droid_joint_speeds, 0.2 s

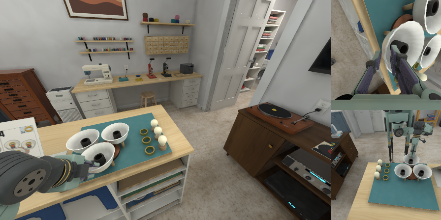R joints -105 79 57 142 83 90 -111, 547 156 119, 50 -11 -86, 83 -22 51, 22. Torso joints 619. Base. Camera 240 -30 530, 79 -29 -54, -34 -94 0

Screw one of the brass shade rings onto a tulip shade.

[-0.01, 0.11, -0.24, -0.06, -0.28, 0.10, 0.13, 0.82, 0.001, 0.000, 0.000, 0.00]
